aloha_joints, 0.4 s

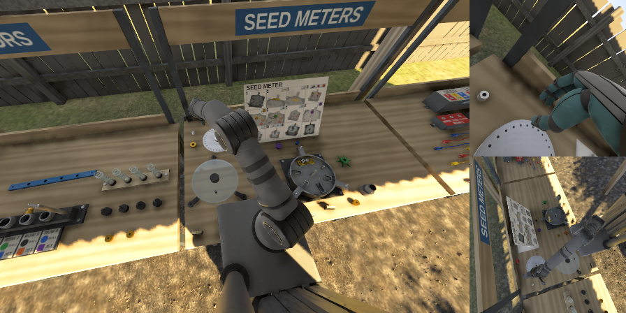R joints -29 48 -7 74 -35 27 58, 630 204 96, 5 -2 -100, 99 -9 5, 27, tips 12 19 105, 21 59 105, 6 59 106. Torso joints 594. Base. Head -10 58. Camera 8 147 702, 52 -9 -85, -17 -98 0
[-0.500, 0.843, -0.117, 1.291, -0.606, 0.477, 1.004, 0.34, 0.012, 0.019, 0.105, 0.021, 0.059, 0.105, 0.006, 0.059, 0.106, 0.594, 0.000, 0.000, 0.000, -0.175, 1.014]

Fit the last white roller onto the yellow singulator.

[-0.576, 1.050, -0.092, 1.077, -0.606, 0.479, 1.019, 0.33, 0.012, 0.019, 0.105, 0.021, 0.059, 0.105, 0.006, 0.059, 0.106, 0.594, 0.000, 0.000, 0.000, -0.174, 1.014]
